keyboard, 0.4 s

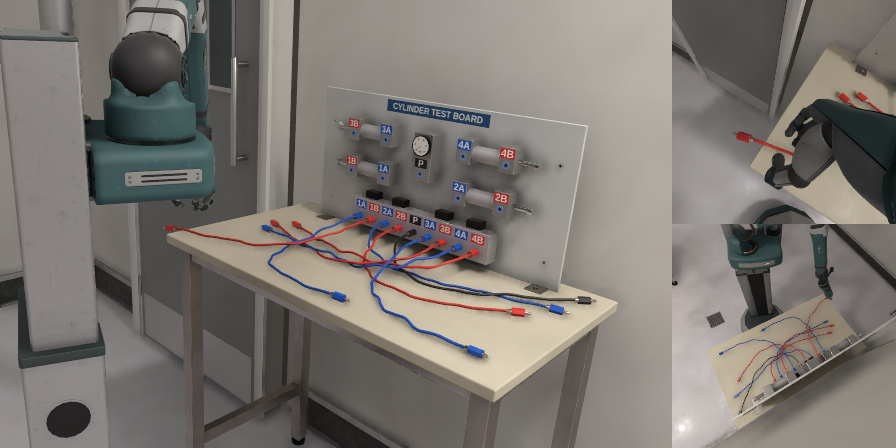R -355 484 1545, -48 88 -2, 60 35 72, 20, tips 17 22 106, 17 71 108, 6 43 75. Base. Camera 1396, 2 31 95, 100 -5 0

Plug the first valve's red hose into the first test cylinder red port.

> a17 r2 w3 k5 q2 x1
